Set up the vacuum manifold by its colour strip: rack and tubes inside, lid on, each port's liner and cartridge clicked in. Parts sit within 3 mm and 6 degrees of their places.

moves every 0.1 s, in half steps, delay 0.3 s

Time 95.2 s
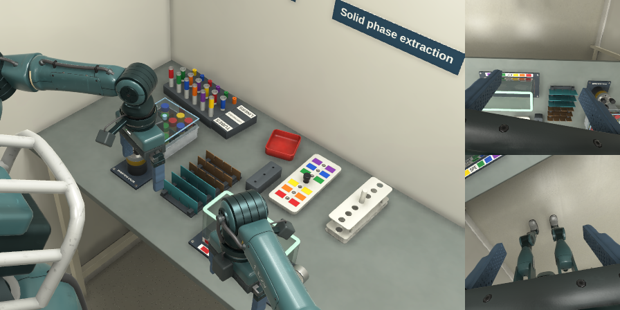C543 R516724399500600500560500420110e542680330 L467713463499600500438500579110e395669478

hold
R500506500 L500506500
R500520500e500520500 L500520500e500518500
R500538500e500536500 L500538500e500536500
R500546500e500546500 L500546500e500546500
R500546500e500546500 L500546500e500546500
R500538500e500542500 L500538500e500542500
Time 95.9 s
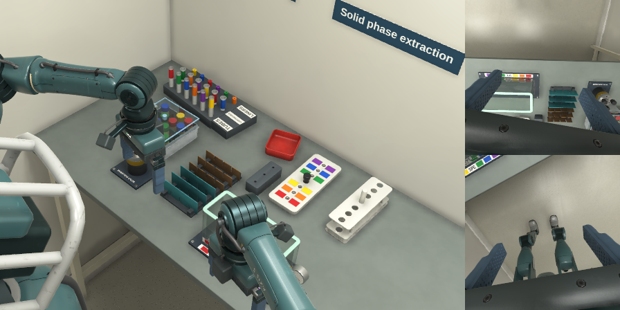C543 R516727399500600500560500420110e543682330 L467716463499600500438500579110e395671478

R500522500e500526500 L500520500e501526498
L500506500
hold
hold
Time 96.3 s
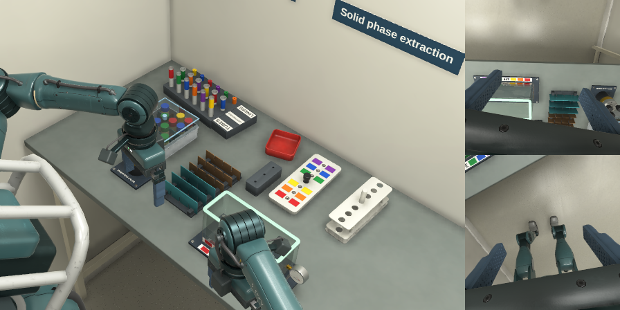C543 R516736399500600500560500420110e542692330 L467725463499600500438500579110e395681478

hold
hold
R500500500 B502502498
B509506494
B518512487
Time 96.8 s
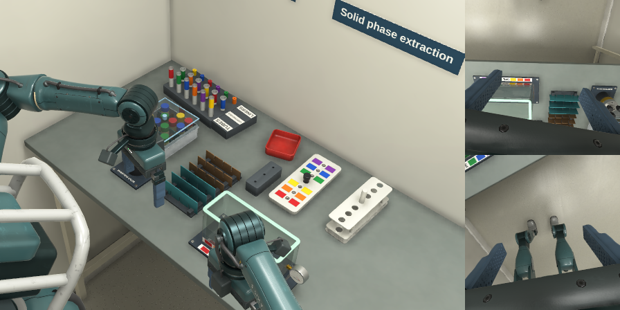C543 R516736399500600500560500420110e542692330 L467725463499600500438500579110e395681478

B528518480
B536524475
B542528471
B546531467
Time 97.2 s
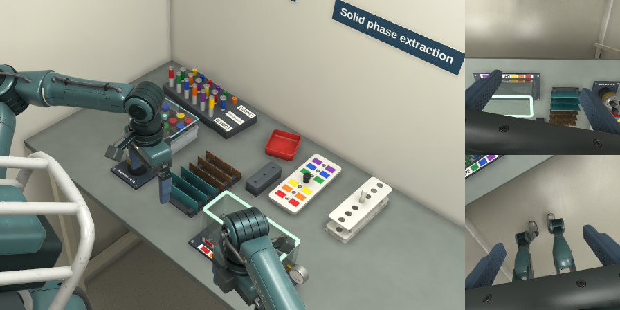C543 R520736403500600500558500418110e544692333 L473725468500600500441500581110e402681487

B550533464
B553534462
B553534462
B551534463
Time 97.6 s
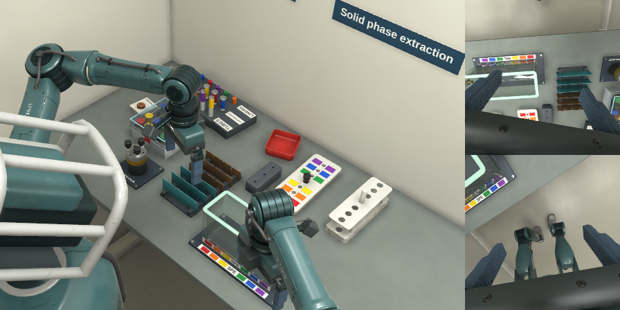C543 R532736416500600500550500413110e550692343 L492725485499600500449500586110e422681510

B547531466
B543528470
B536524475
B528519480
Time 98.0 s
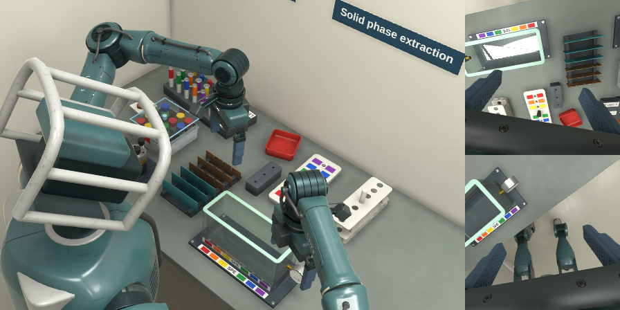C543 R548736428500600500540500408110e557692354 L515725501499600500459500591110e448681533

B519513485
B510507492
hold
hold
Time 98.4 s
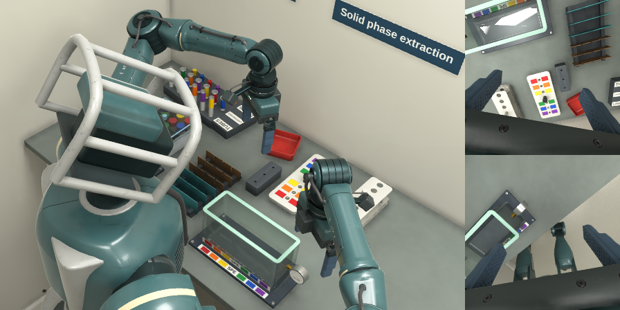C543 R557736435500600500534500406110e562692360 L529726510499600500464500593110e465681546

hold
hold
hold
hold
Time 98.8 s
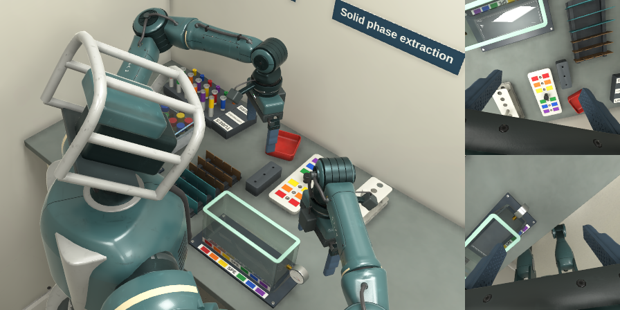C543 R558736434500600500534500406110e562692360 L530725510499600500465500594110e466681546

hold
E508503
E530512
E556522
E570528
E561524
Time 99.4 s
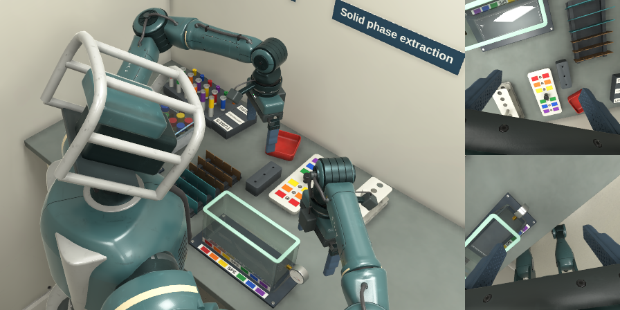C543 R558736435500600500534500406110e562692360 L530725510499600500465500594110e466681546

hold
hold
hold
hold
